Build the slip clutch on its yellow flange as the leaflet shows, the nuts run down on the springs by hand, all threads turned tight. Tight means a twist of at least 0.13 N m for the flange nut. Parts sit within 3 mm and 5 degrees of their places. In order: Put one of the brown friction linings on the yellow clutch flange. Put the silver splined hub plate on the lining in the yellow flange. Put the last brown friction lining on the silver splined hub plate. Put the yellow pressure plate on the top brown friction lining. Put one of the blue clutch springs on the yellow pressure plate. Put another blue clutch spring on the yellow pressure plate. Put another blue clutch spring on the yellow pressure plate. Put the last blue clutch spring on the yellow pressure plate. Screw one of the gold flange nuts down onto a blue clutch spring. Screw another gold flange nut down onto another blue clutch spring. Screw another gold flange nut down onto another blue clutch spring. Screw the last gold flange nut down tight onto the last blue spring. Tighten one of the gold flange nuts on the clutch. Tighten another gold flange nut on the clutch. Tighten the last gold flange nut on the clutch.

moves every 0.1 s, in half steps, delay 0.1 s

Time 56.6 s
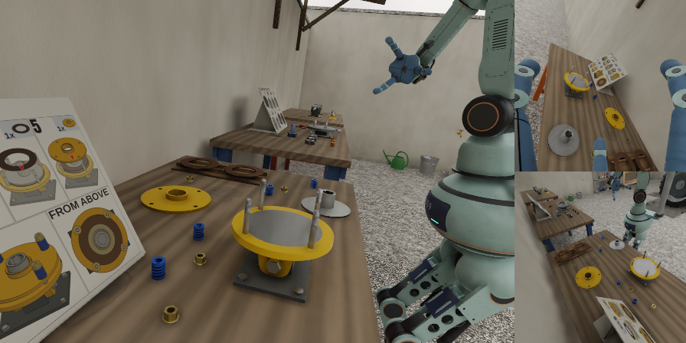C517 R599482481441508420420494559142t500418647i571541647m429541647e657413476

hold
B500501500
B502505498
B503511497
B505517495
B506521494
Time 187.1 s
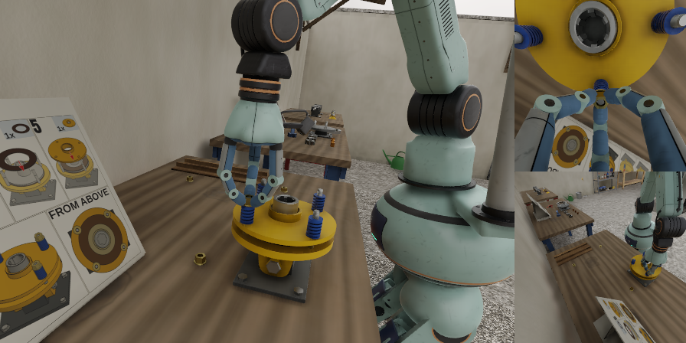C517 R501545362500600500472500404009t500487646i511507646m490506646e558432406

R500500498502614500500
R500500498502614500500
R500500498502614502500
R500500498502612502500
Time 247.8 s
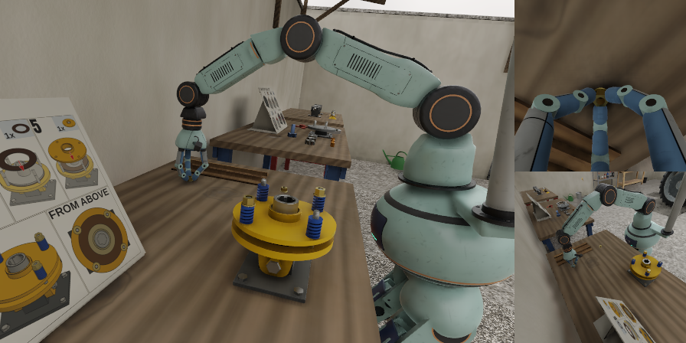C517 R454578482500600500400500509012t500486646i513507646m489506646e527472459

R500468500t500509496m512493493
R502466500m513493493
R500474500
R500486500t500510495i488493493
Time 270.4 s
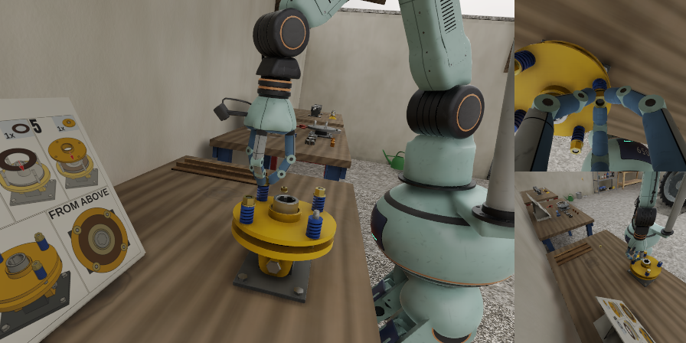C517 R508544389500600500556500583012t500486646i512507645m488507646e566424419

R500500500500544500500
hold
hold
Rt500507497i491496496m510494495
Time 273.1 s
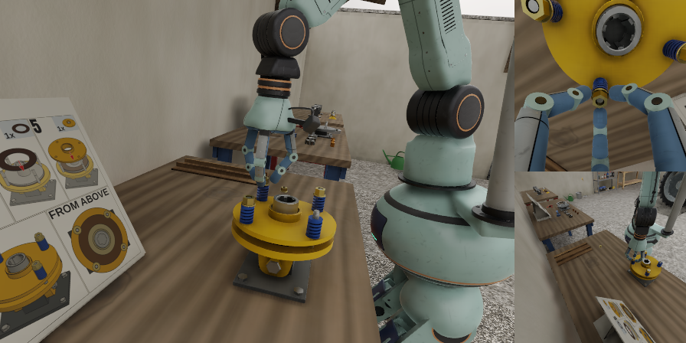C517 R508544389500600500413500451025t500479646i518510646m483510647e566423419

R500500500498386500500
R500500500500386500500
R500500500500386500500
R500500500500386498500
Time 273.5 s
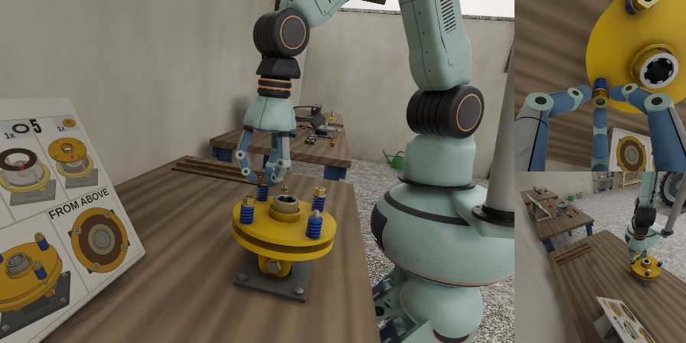C517 R508544388500600500481500402025t500479646i518510646m483510647e566423420

R500500500500384500500
R500500500500386500500
R500500500500386500500
R500500500500386500500
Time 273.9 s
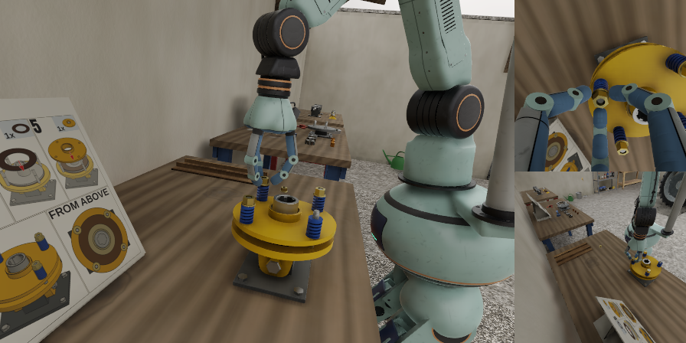C517 R508544389500600500563500423025t500479646i518510646m483510647e566423419

R500500500500392500500
R500500500500432500500
R500500500500476500500
hold
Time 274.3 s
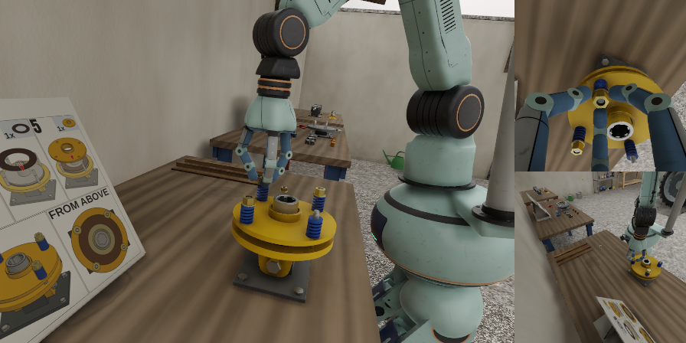C517 R508544389500600500593500464025t500479646i518510646m483510647e566423419

hold
Rt500504500i497498500m504498500
hold
Rt500504500i497498500m504498500
Rt500504500i496498500m504498500
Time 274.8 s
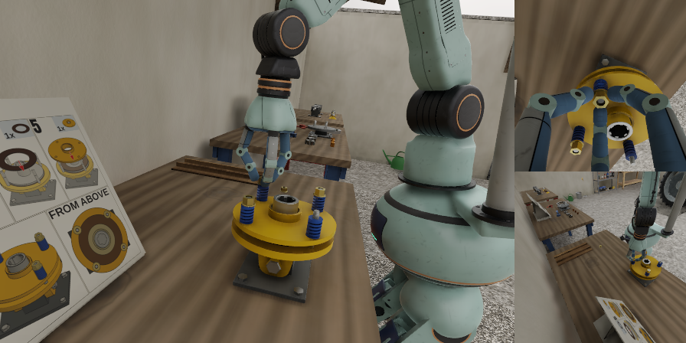C517 R508544389500600500593500464018t500483646i515509646m486508647e566423419

hold
Rt500502499i497499499m504498498
Rt500504497i493496496m508495495
Rt500505497i492495495m510494494
R500500500500508500500
R500498500500548500500t500505498i492496496
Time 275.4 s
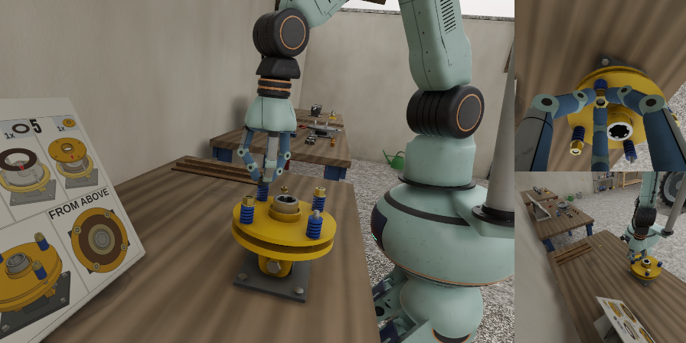C517 R508544388500600500593500463013t500486645i513507646m488507646e566423419

R500498500500592500500
R500500500500610500500i492497496
R500500500500614500500t500506497i491496495m510494494
R500498500502614500500t500508496i489496494m511493493
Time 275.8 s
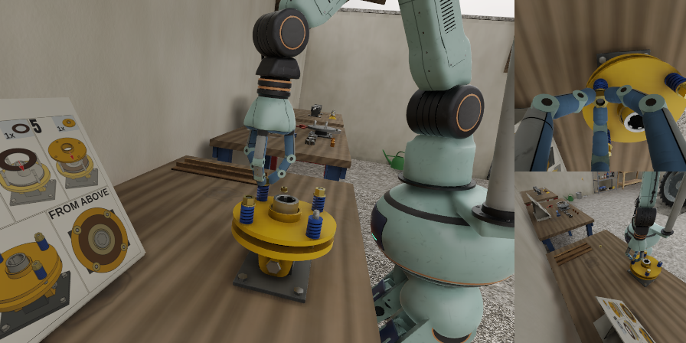C517 R508544388500600500549500413013t500485645i513506646m488507646e566423419

R500498500502614500500i489495494
R500500500500616502500
R500498500500614502500
R500498500500614500500
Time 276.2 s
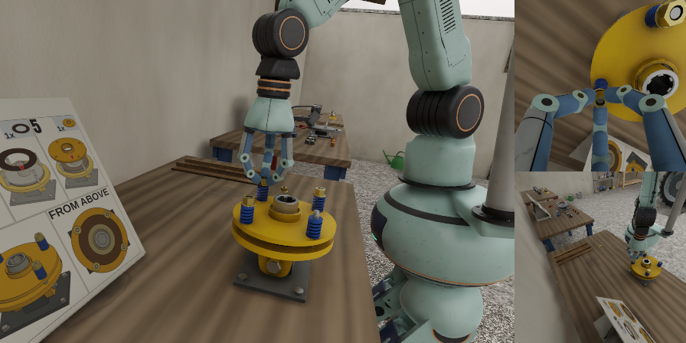C517 R508544389500600500465500406012t500486645i513506645m488507646e566423419

R500500500500614500500
R500498500500614500500
R500498500500616500500
R500498500500616500500
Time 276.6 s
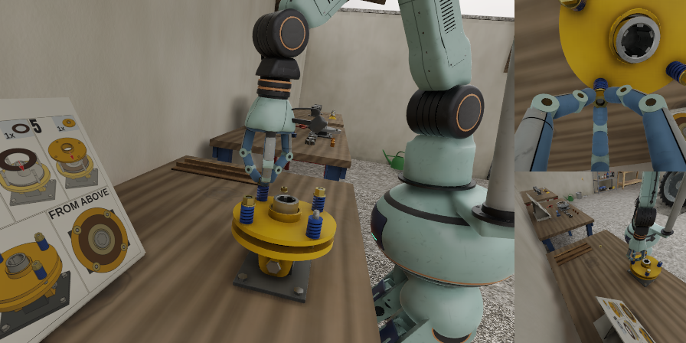C517 R508544389500600500406500466012t500486645i513506645m488507646e566424419

R500498500500616502500
R500498500502616502500
R500498500500614500500
R500498500500614500500
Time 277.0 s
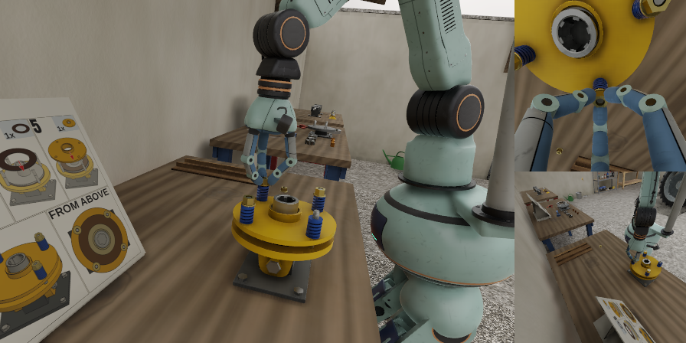C517 R508544389500600500414500550012t500486645i513506645m488507646e566424419

R500498500500616500500
R498498498500614502500
R498498500502616502500i488496494m510492494
R500498500502614500500
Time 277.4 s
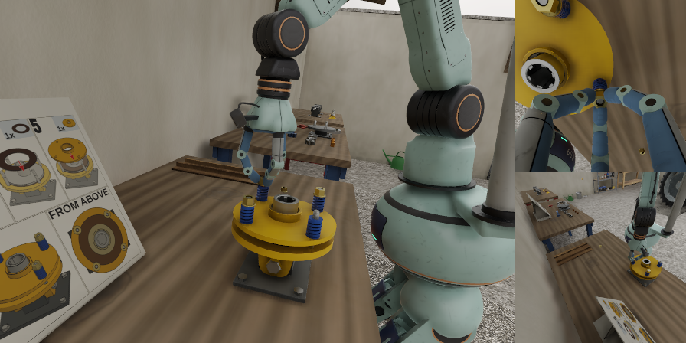C517 R508544389500600500483500599012t500486645i513506645m488507646e566424419

R500498500500616500500
R500498500500614502500
R500498500500608502500
R500498500500566500500i490495494m512493493
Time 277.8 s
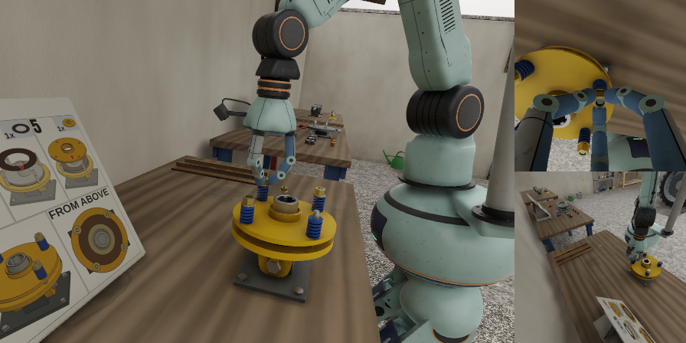C517 R508544389500600500564500577012t500486645i512507645m487506646e566424419

R500498500500524500500
hold
hold
hold
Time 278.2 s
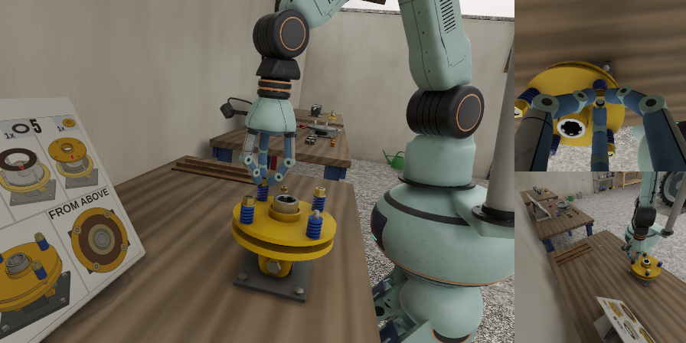C517 R508544388500600500578500563014t500485646i513507646m487507646e566423419

Rt500505498i494497497m508496496
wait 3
Rt500502499i497498498m504498498
Rt500500499i499500500m500499500
Rt500498500i502501500m498501500
R500498500t500497500i503502500m497502500
R500498500
Ri501501500m498501500
R500500500500474500500t500498500i501501500m498501500
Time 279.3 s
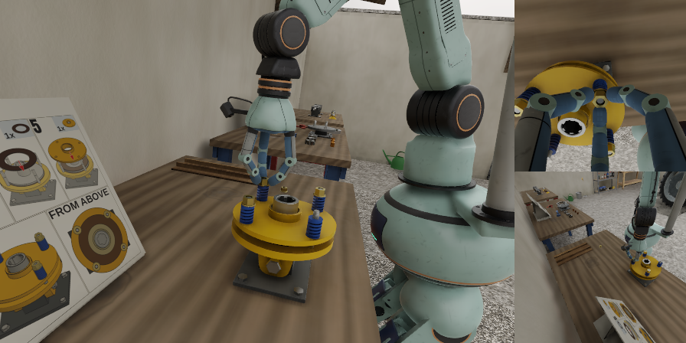C517 R508544389500600500578500563020t500482646i516509646m484509646e566423420

R500500500500428498500t500498501i501501501
R500500500500396498500t500498501i502501501m499501500
R500500500500388500500
R500500500500384500500
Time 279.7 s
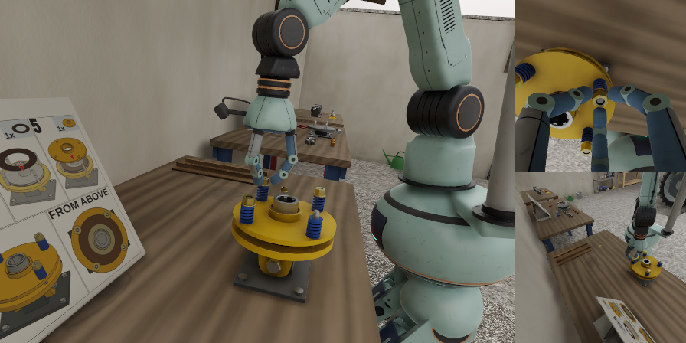C517 R508544389500600500531500595023t500480646i517510646m483509646e566423419

R500500500500384500500
R500500500498386498500
R500500500498386498500
R500500500500386500500
